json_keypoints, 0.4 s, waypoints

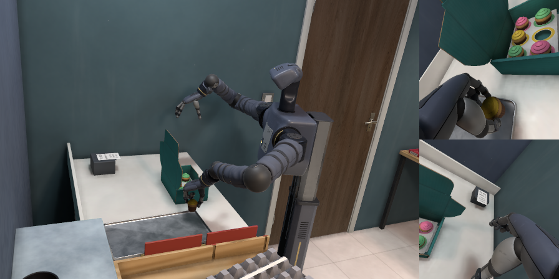R 465 -308 316, 0 0 -100, 100 0 0, 96, tips 15 -12 123, 21 106 124, 4 106 125, -13 107 122, -28 104 102. L 440 152 71, 0 0 -100, -86 50 0, 27, tips 15 -17 124, 15 -74 125, 7 -44 70, -10 -40 62, -21 -39 56. Base. Camera 567 1614 932, -11 -93 -36, -99 8 10
{"right": {"points": [465.6, -307.6, 436.1, 407.5, -307.7, 316.2, 523.5, -307.8, 316.1], "thumb": [14.9, -12.0, 123.1], "index": [21.1, 105.6, 124.2], "middle": [3.9, 106.3, 125.3], "ring": [-12.5, 106.7, 121.6], "little": [-28.2, 104.4, 102.2]}, "left": {"points": [440.5, 152.6, 191.0, 420.2, 163.9, 71.0, 460.6, 140.3, 71.0], "thumb": [14.7, -17.2, 124.1], "index": [15.2, -74.2, 125.0], "middle": [6.5, -43.7, 69.9], "ring": [-9.6, -40.3, 62.3], "little": [-21.1, -39.5, 56.4]}, "base": [0.0, 0.0, 0.000]}

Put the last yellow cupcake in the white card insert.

{"right": {"points": [465.7, -308.3, 436.0, 407.6, -308.2, 316.0, 523.6, -308.3, 315.9]}, "left": {"points": [424.1, 75.5, 242.9, 410.7, 83.3, 122.9, 437.0, 66.8, 123.0], "thumb": [14.8, -21.3, 123.8], "index": [15.6, -70.5, 124.5], "middle": [6.5, -43.7, 68.5], "ring": [-9.6, -41.3, 60.3], "little": [-21.4, -40.2, 55.7]}, "base": [-0.2, 0.0, -0.001]}
